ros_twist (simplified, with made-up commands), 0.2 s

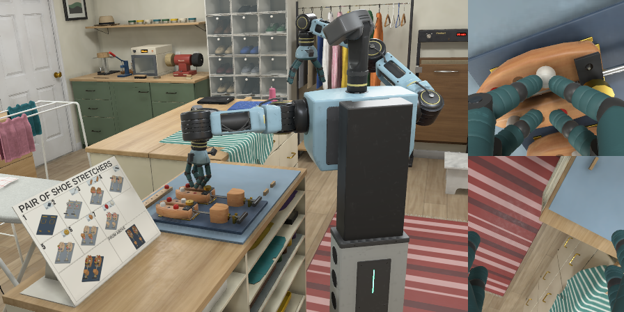R 461 56 1297, 1 1 -100, 0 100 1, 112, tips 19 -66 131, 19 66 131, -19 66 131, -19 -66 131. L 265 519 962, -8 10 -99, -75 -67 -1, 4, tips 18 10 130, 19 -11 130, -19 -11 131, -19 11 131. Base. Camera -1408 498 1605, 95 -7 -31, -9 -99 -5

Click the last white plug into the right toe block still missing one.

right_twist: {linear: {x: 0.001, y: 0.000, z: -0.002}, angular: {x: 0.00, y: 0.00, z: 0.00}}
right_gripper: {position: 0.112}
right_thumb: {thumb_x: 0.000, thumb_y: 0.000, thumb_z: 0.000}
right_index: {index_x: 0.000, index_y: 0.000, index_z: 0.000}
right_middle: {middle_x: 0.000, middle_y: 0.000, middle_z: 0.000}
right_ring: {ring_x: 0.000, ring_y: 0.000, ring_z: 0.000}
left_twist: {linear: {x: 0.000, y: 0.001, z: -0.002}, angular: {x: 0.00, y: 0.00, z: 0.00}}
left_gripper: {position: 0.006}
left_thumb: {thumb_x: 0.000, thumb_y: 0.000, thumb_z: 0.000}
left_index: {index_x: 0.000, index_y: 0.000, index_z: 0.000}
left_middle: {middle_x: 0.000, middle_y: 0.007, middle_z: -0.003}
left_ring: {ring_x: 0.000, ring_y: -0.011, ring_z: -0.003}
cmd_vel: {linear: {x: 0.000, y: 0.000}, angular: {z: 0.00}}
